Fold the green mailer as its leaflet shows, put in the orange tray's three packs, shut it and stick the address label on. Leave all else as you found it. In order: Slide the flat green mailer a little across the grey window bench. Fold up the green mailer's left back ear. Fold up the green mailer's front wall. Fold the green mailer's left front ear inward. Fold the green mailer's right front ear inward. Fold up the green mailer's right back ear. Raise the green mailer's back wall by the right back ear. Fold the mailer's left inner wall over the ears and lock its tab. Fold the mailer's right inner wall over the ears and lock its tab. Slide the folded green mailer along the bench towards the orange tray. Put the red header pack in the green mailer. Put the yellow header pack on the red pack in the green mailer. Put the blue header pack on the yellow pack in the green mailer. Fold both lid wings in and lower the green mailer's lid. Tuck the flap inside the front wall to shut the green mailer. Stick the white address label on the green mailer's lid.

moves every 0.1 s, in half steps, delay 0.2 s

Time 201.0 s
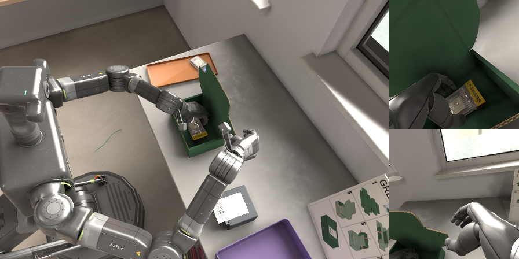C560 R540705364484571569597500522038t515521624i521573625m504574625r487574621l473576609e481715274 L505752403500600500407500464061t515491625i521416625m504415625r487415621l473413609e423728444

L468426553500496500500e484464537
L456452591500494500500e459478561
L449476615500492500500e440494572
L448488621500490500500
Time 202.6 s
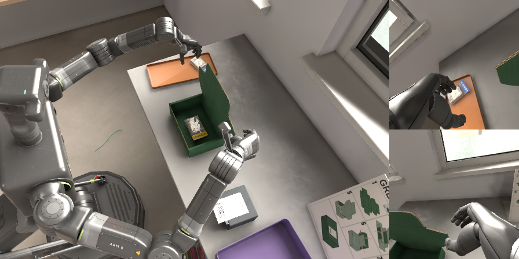C560 R540705364484571569597500522038t515521624i521573625m504574625r487574621l473576609e481715274 L502732479499600499416499445061t515491625i521416625m504415625r487415621l473413609e406714467

L545526550
L527544538
L511556526503498498500
L499558519
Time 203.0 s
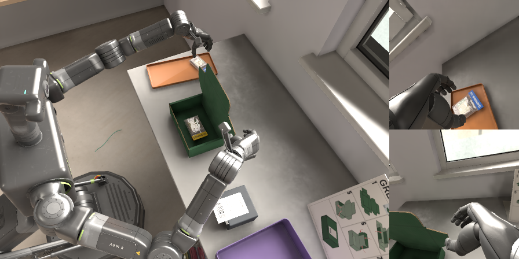C560 R540705364484571569597500522038t515521624i521573625m504574625r487574621l473576609e481715274 L513737491499600499418498443061t515491625i521416625m504415625r487415621l473413609e419705456

L494542510
L495518503
hold
hold
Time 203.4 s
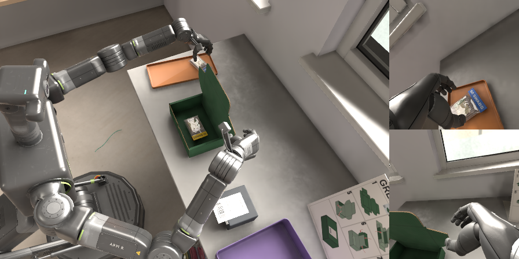C560 R540705364484571569597500522038t515521624i521573625m504574625r487574621l473576609e481715274 L514747495499600500418500442061t515491625i521416625m504415625r487415621l473413609e420709454

hold
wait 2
L495498496
hold
L496500498
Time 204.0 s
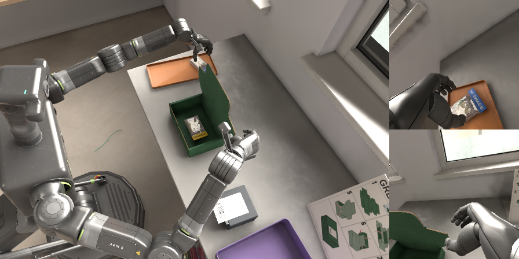C560 R540705364484571569597500522038t515521624i521573625m504574625r487574621l473576609e481715274 L514747495500600500418500442061t515491625i521416625m504415625r487415621l473413609e420709454

hold
hold
hold
L493518500499494498500t500502500i500497500m500498500r500498500
L488540500499488498500
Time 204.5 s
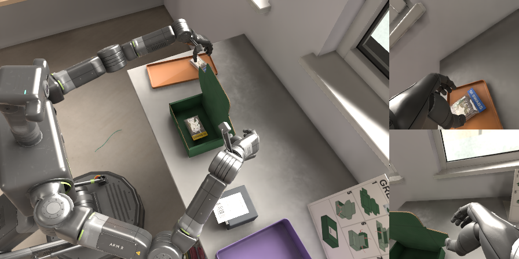C560 R540705364484571569597500522038t515521624i521573625m504574625r487574621l473576609e481715274 L514747494500600500418500442061t515491625i521416625m504415625r487415621l473413609e420710455

L488548503500488500500r500498500
L493538500
L496530498500498500500
L497526499
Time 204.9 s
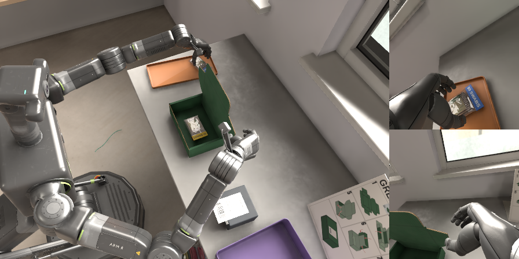C560 R540705364484571569597500522038t515521624i521573625m504574625r487574621l473576609e481715274 L513754495500600500422500437065t515493625i521413625m504413625r487413621l473413609e418714455

L497516499
hold
hold
hold
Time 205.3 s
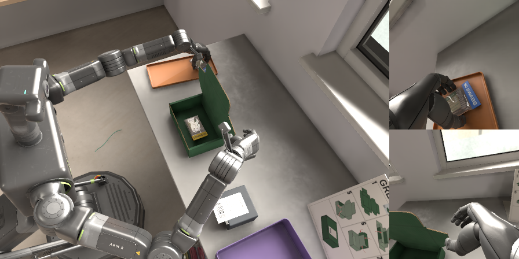C560 R540705364484571569597500522038t515521624i521573625m504574625r487574621l473576609e481715274 L512760495500600500423500437065t515493625i521413625m504413625r487413621l473413609e418717455

Lt500498500i500503500m500503500r500503500l500503500
Lt500496500i500505500m500505500r500505500l500505500
Lm500505500r500505500l500505500
Lt500496500i500505500m500505500r500505500l500505500
Lt500496500i500505500m500505500r500505500l500505500
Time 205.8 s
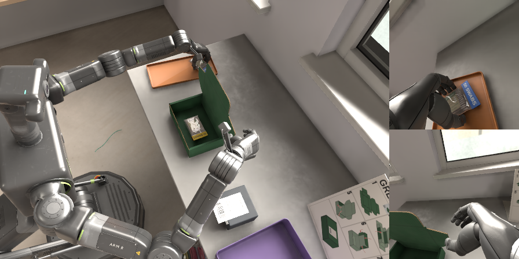C560 R540705364484571569597500522038t515521624i521573625m504574625r487574621l473576609e481715274 L512760495500600500423500437059t515491625i521416625m504417625r487416621l473417609e418717455

Lt500501500i500505500m500501500r500505500l500505500
Lt500500499i499500500r500505500l500502500
Lt500494500i500501500m500501500
Lt500492500i500502500r500501500
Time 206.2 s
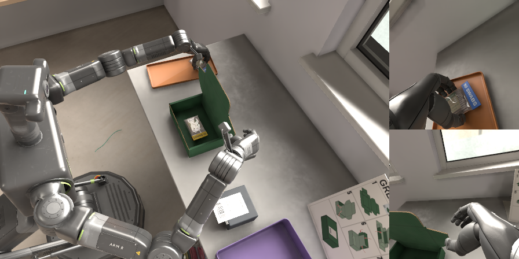C560 R540705364484571569597500522038t515521624i521573625m504574625r487574621l473576609e481715274 L512760495500600500423500437056t515491625i521421626m504420626r487422621l473423609e418717455

Lt500491500i500504500m500503500
L497500499i500505499m500503499r500501500l499502500
Lm500504499
hold
Lt500492499i500504500m500502500r501502500l500501500
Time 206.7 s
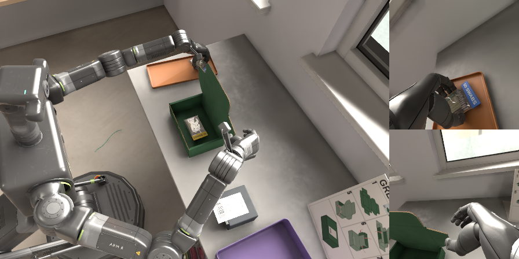C560 R540705364484571569597500522038t515521624i521573625m504574625r487574621l473576609e481715274 L512760495500600500423500437053t516488625i521421626m504421626r487422622l473423609e418717455

hold
hold
hold
L496480498
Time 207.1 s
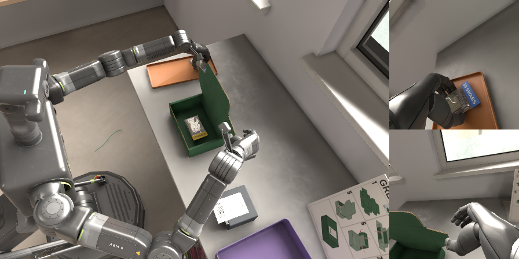C560 R540705364484571569597500522038t515521624i521573625m504574625r487574621l473576609e481715274 L512760495500600500423500437051t516487624i521422625m504422625r488423622l472425609e418717455

L496458498
L497430499e505462504
L494412497e506452506
L485398486500502500500e493460516
L473400469e479476524
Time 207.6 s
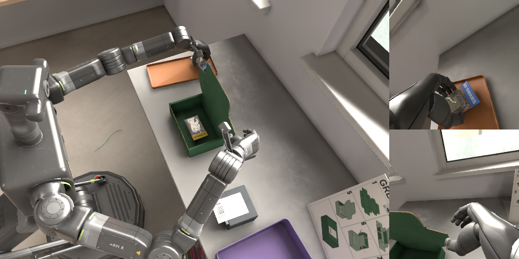C560 R540705364484571569597500522038t515521624i521573625m504574625r487574621l473576609e481715274 L512753495500600500423500437050t516487624i521422625m504422625r488423622l472425609e418714456

L454432448500504500500
L440464433500506500500
L429490421498508501500
L421494407498510501500
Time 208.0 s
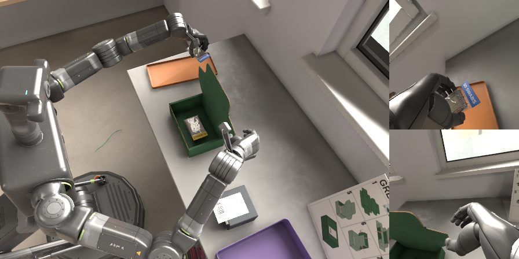C560 R540705364484571569597500522038t515521624i521573625m504574625r487574621l473576609e481715274 L508734489500600500422501438050t516487624i521422625m504422625r488423622l472425609e413709462

L415498394498512501500
L424500382498512501500e458522520
L444500375498512501500
L479500373499512503500
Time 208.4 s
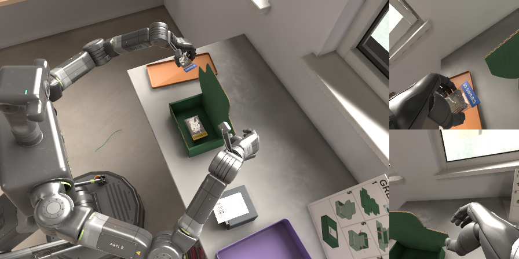C560 R540705364484571569597500522038t515521624i521573625m504574625r487574621l473576609e481715274 L492733470501600501418501443050t516487624i521422625m504422625r488423622l472425609e400717470

L513502375499512503500
L535502378498512501500
L546500383498512501500
L548498384498512501500e574492441
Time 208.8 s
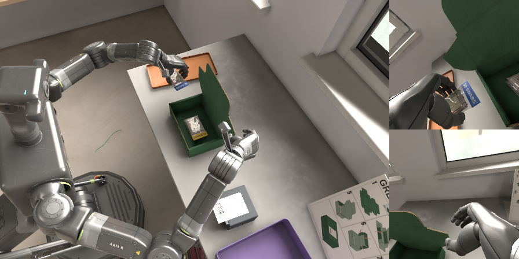C560 R540705364484571569597500522038t515521624i521573625m504574625r487574621l473576609e481715274 L486733445500600501413501450050t516487624i521422625m504422625r488423622l472425609e403719468

L548498387500512500500e569488436
L548500387499510498500e566490431
L544510396499510498500
L534538420500508500500
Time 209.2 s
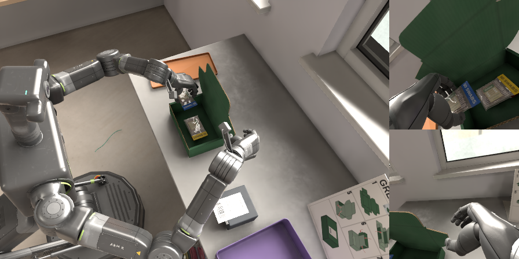C560 R540705364484571569597500522038t515521624i521573625m504574625r487574621l473576609e481715274 L496734421500600500409500458050t516487624i521422625m504422625r488423622l472425609e418718455

L525560448500506500500
L513566479t499494500r499502500
L505558497
L499546503
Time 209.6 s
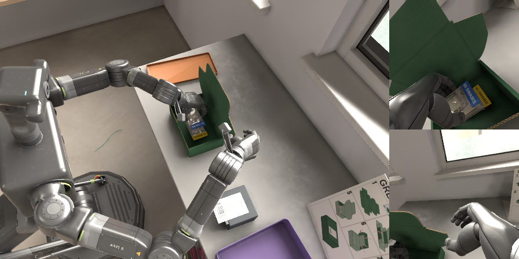C560 R540705363484571569597500522038t515521624i521573625m504574625r487574621l473576609e481715274 L504741403499600501407499463050t516487624i521422625m504422625r488423622l472425609e426721444

L497532502
L496514500499500498500
hold
hold
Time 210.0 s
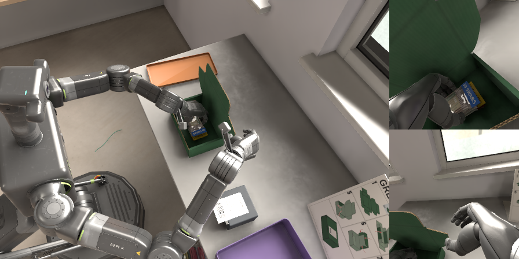C560 R540705364484571569597500522038t515521624i521573625m504574625r487574621l473576609e481715274 L505751402500600500407500464050t515487625i521422625m504422625r487424622l472425609e425726443

hold
hold
L499496503
L500496504
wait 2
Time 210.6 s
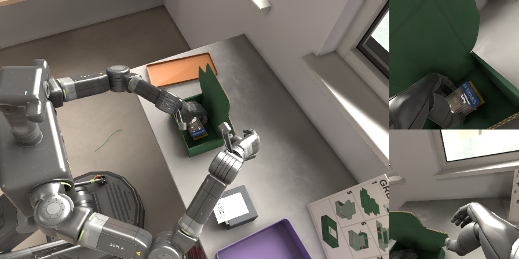C560 R540705364484571569597500522038t515521624i521573625m504574625r487574621l473576609e481715274 L505752402500600500407500463050t515487625i521422625m504422625r487424622l472425609e424727444

Lt500494500r500502499
Lt500497500i500501500m500501500r500501500
Lt500501500i500499500m500499500r500499500
Ll500499500
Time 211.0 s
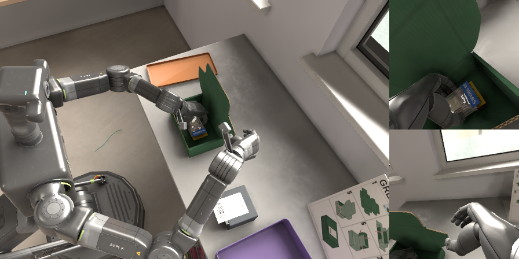C560 R540705364484571569597500522038t515521624i521573625m504574625r487574621l473576609e481715274 L505752403500600500407500463050t515487625i521422625m504422625r487424621l472425609e424727444

Lt500502500i500498500m500498500r500498500l500498500
Lt500502500i500497500m500497500r500497500l500496500
Lt500504500i500496500m500496500r500496500l500495500
Lt500502500i500496500m500495500r500493500l500493500
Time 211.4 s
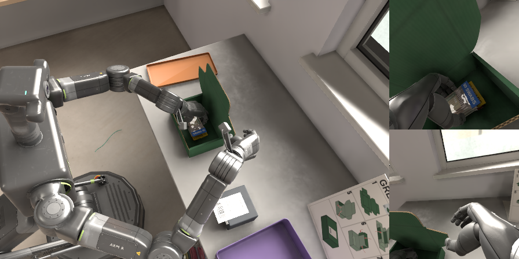C560 R540705364484571569597500522038t515521624i521573625m504574625r487574621l473576609e481715274 L505752403500600500407500463054t515489625i521420625m504420625r487422622l472424609e424727444

Lm500497500l501495500
hold
Lr501499500l500497500
Lt500499500l499497500
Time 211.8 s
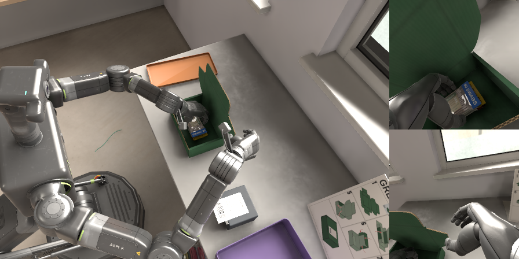C560 R540705364484571569597500522038t515521624i521573625m504574625r487574621l473576609e481715274 L505752403500600500407500463061t515492625i521416625m504416625r487415622l473416609e424727444

L497496499
L495474499l500499500
L490442499
L484418512500508500500e503456517
L477410527501520497500
L468422556500534496500
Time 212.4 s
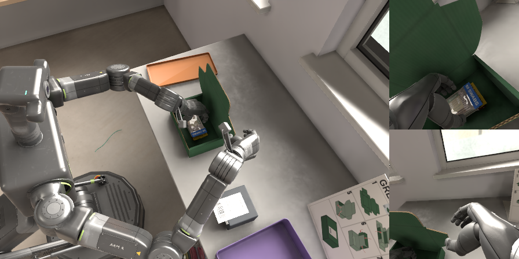C560 R540705364484571569597500522038t515521624i521573625m504574625r487574621l473576609e481715274 L504747403500600500407500463060t515491625i521416625m504416625r488415622l473413609e425725444

R497498502 L458442580500548496500
L455456598500558496500
L454462601499562494500
L456462600498560492500
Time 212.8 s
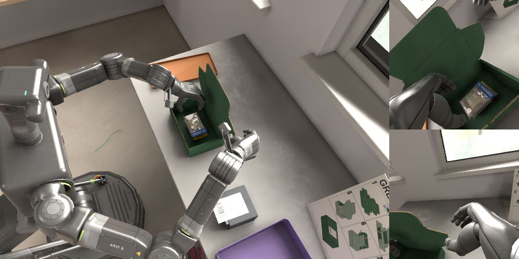C560 R540705364484571569597500522038t515521624i521573625m504574625r487574621l473576609e481715274 L499731413502600500401502485060t515491625i521416625m504416625r488415622l473413609e418718455

L460462598496556493500
L475460593484532493500
L497456583467502496500
L515458565458476499500
